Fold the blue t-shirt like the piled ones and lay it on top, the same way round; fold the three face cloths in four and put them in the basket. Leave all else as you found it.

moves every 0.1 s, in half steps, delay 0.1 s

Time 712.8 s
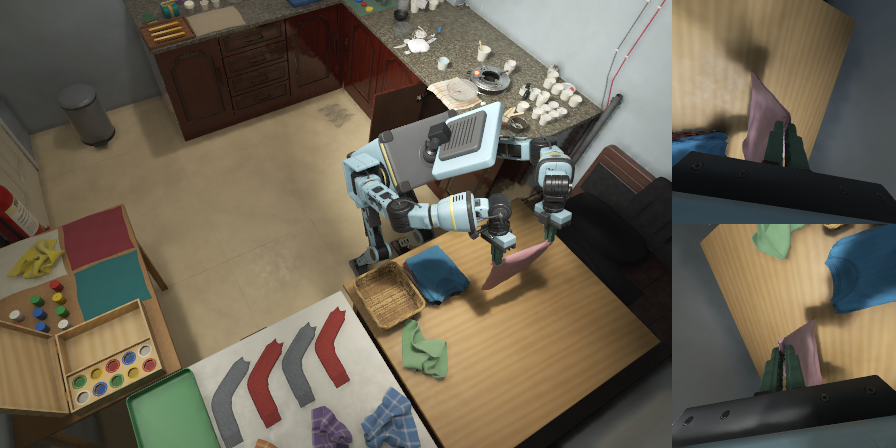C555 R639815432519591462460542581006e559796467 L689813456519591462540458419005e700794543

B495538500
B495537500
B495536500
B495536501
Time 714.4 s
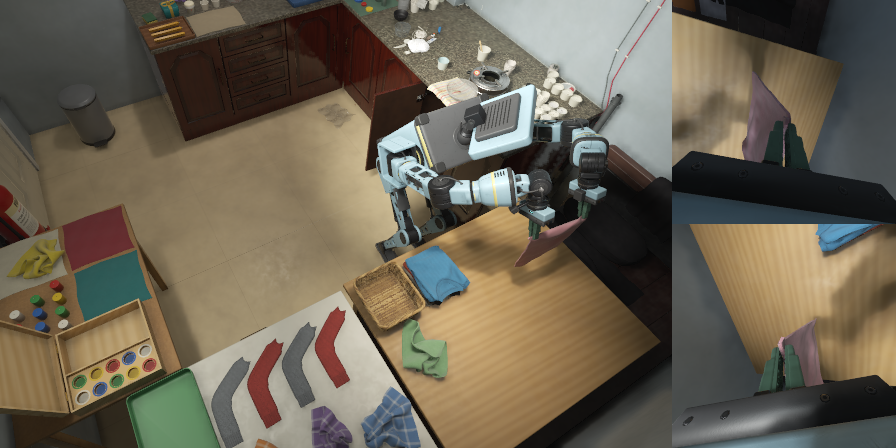C555 R676815456519591462460542581006e597796492 L725813480519591462541458419005e738795568

hold
hold
L500500500
hold
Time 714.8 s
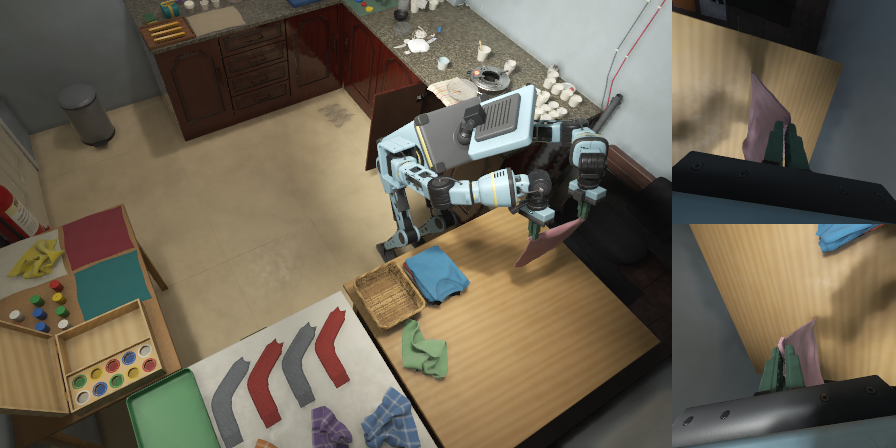C555 R676815456519591462460542581006e597796492 L725813480519591462540458419005e738794568

hold
hold
hold
hold
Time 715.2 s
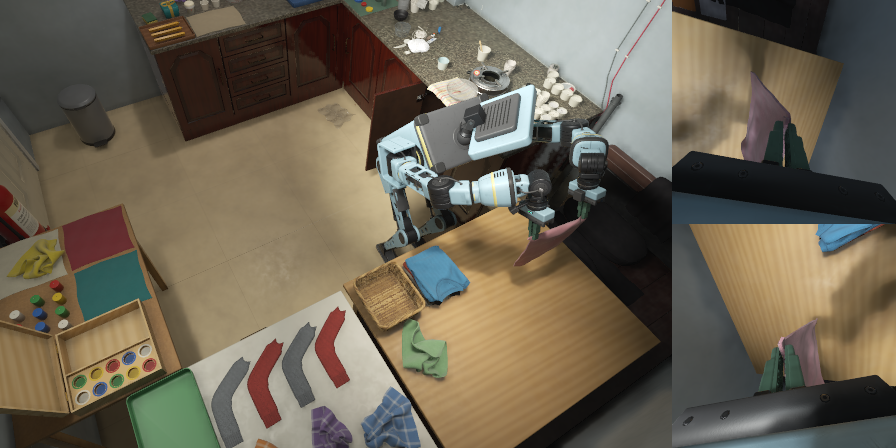C555 R676815456519591462460542581006e597796492 L725814480519591462541458419005e738795568

hold
hold
hold
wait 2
R496502506 L496502506502500499500
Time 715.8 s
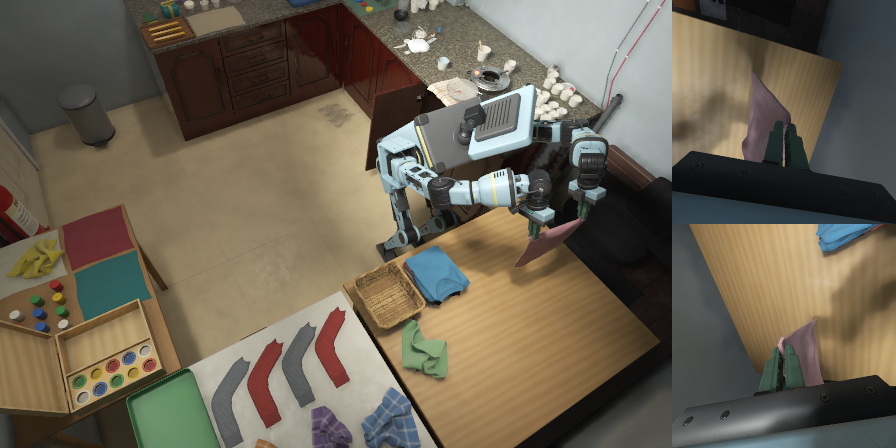C555 R676815456519591462460542581006e597796492 L725814480519591462540458419005e738795568

R490504512503500501500 L490504512503500501500
R483508517505500502500 L483506517505500502500
R480510520506500504500 L480510522505500502500
R475512526508500504500 L475512526507500502500
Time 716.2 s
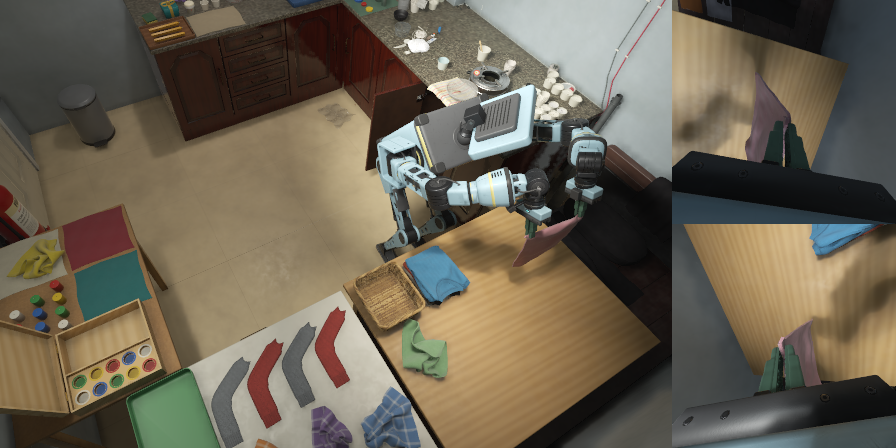C555 R673816459518592464460540582006e595797491 L722815483518592465541460418005e738795568

R473512531508500504500 L473514531508500504500
R468516535508500505500 L468514535510500505500
R465518538511500507500 L463518539513502506500
R460520542513500506500e467504491 L458520543513502506500e505498509
